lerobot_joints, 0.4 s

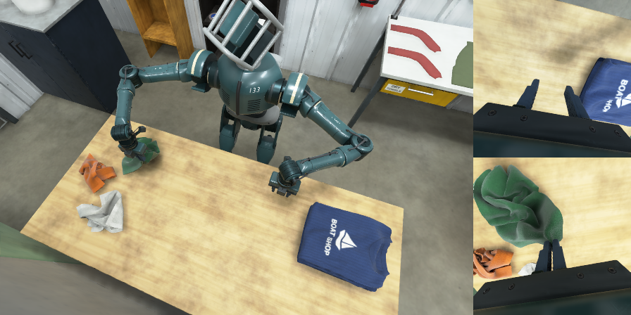R joints 86 68 -88 96 -91 86 -157, 462 -378 957, 2 3 -100, -10 99 3, 5. L joints 80 64 -73 115 90 -99 48, 407 287 1002, 0 -1 -100, 2 100 -1, 51. Torso joints 409. Base. Camera 772 259 1936, -43 -19 -88, -36 93 -3
{"right_j1.pos": 86.1, "right_j2.pos": 67.9, "right_j3.pos": -88.4, "right_j4.pos": 96.3, "right_j5.pos": -90.8, "right_j6.pos": 86.4, "right_j7.pos": -157.4, "right_grip.pos": 5, "left_j1.pos": 79.9, "left_j2.pos": 64.5, "left_j3.pos": -73.0, "left_j4.pos": 114.7, "left_j5.pos": 89.7, "left_j6.pos": -98.8, "left_j7.pos": 48.4, "left_grip.pos": 46, "t1.pos": 408.9, "forward.pos": 0.0, "left.pos": 0.0, "turn_left.pos": 0.0}

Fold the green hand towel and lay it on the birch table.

{"right_j1.pos": 93.8, "right_j2.pos": 65.3, "right_j3.pos": -85.1, "right_j4.pos": 98.3, "right_j5.pos": -85.2, "right_j6.pos": 93.5, "right_j7.pos": -144.5, "right_grip.pos": 0, "left_j1.pos": 79.8, "left_j2.pos": 64.5, "left_j3.pos": -73.0, "left_j4.pos": 114.7, "left_j5.pos": 89.6, "left_j6.pos": -98.7, "left_j7.pos": 48.4, "left_grip.pos": 46, "t1.pos": 409.7, "forward.pos": 0.0, "left.pos": 0.0, "turn_left.pos": 0.0}
